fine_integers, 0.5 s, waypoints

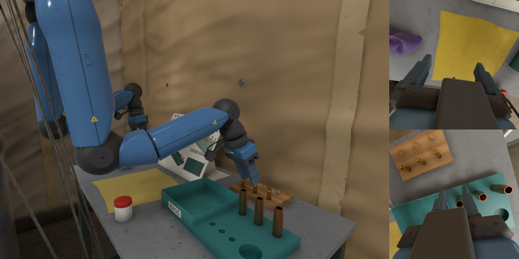R 507 -299 140, 42 -9 -90, -20 -98 0, 34. L 381 216 172, 9 0 -100, 0 -100 0, 94. Base. Camera -5 -685 399, 60 78 -18, 79 -61 0
50726,-29874,13989,30057,-2956,6728,3419,38054,21586,17169,-31386,-16,-1361,9400,0,0,0

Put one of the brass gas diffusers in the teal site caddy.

64884,-28545,9034,30315,-1887,6764,3414,38150,21572,17154,-31387,-16,-1342,9400,-8,12,0
